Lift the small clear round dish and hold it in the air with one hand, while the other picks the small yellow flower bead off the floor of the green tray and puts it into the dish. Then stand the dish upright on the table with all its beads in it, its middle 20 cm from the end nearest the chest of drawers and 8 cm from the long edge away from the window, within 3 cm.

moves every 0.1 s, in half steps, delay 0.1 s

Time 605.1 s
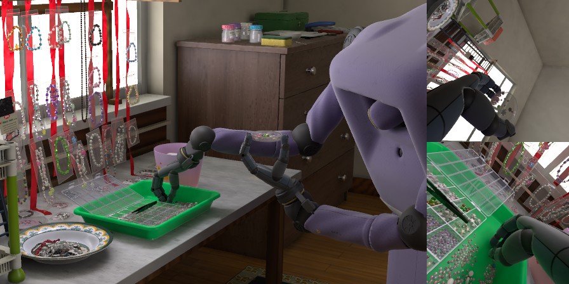C514 R471654721498600501409498541002t517531606i526549606m507549606e569614726 L532590623500400500600500494060t517498606i526422607m507422607e605621573

hold
hold
hold
hold
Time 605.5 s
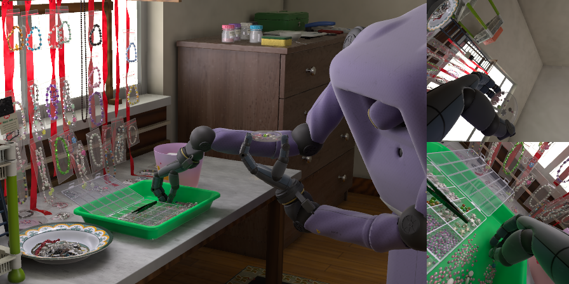C514 R471654721498600501409498541002t517531606i526549606m507549606e569614726 L532590623500400500600500494060t517498606i526422607m507422607e605621573

hold
hold
hold
hold
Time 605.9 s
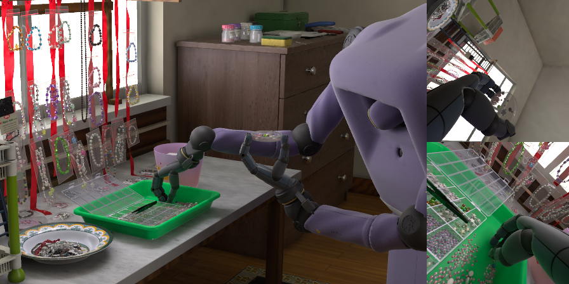C514 R471654721498600501409498541002t517531606i526549606m507549606e569614726 L532590623500400500600500494060t517498606i526422607m507422607e605621573

hold
hold
hold
hold
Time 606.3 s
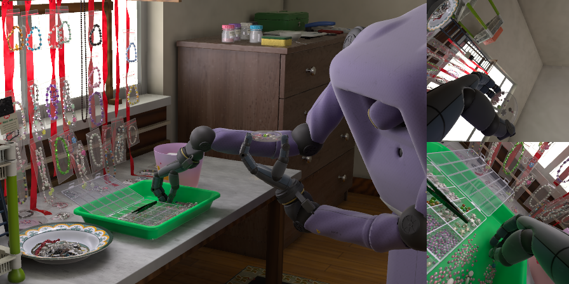C514 R471654721498600501409498541002t517531606i526549606m507549606e569614726 L532590623500400500600500494060t517498606i526422607m507422607e605621573

hold
hold
hold
hold
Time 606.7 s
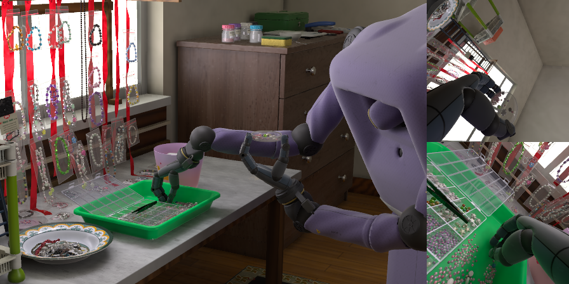C514 R471654721498600501409498541002t517531606i526549606m507549606e569614726 L532590623500400500600500494060t517498606i526422607m507422607e605621573

hold
hold
hold
hold
